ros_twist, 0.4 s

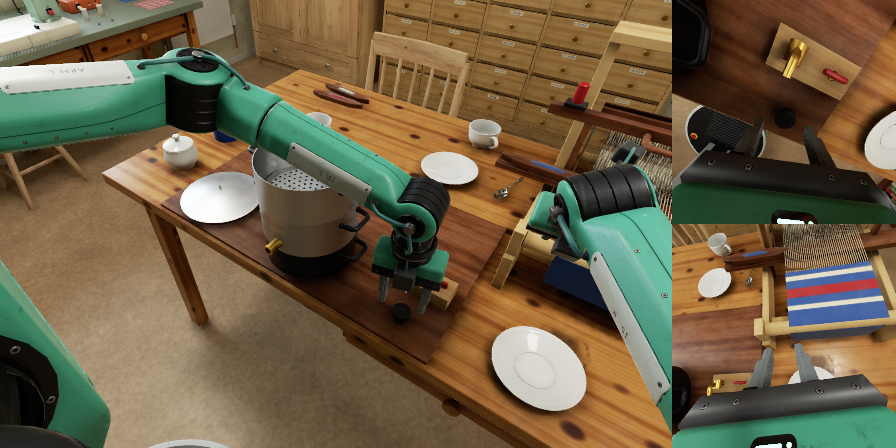R 721 -329 220, 61 12 -78, 18 -98 -1, 32. L 567 -162 72, -1 0 -100, 34 -94 0, 58. Base. Camera 161 -357 661, 55 48 -68, 65 -76 0

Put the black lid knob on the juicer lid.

right_twist: {linear: {x: 0.000, y: 0.000, z: 0.000}, angular: {x: 0.00, y: 0.00, z: 0.00}}
right_gripper: {position: 0.032}
left_twist: {linear: {x: 0.004, y: -0.003, z: -0.062}, angular: {x: 0.00, y: 0.00, z: 0.02}}
left_gripper: {position: 0.058}
cmd_vel: {linear: {x: 0.000, y: 0.000}, angular: {z: 0.000}}
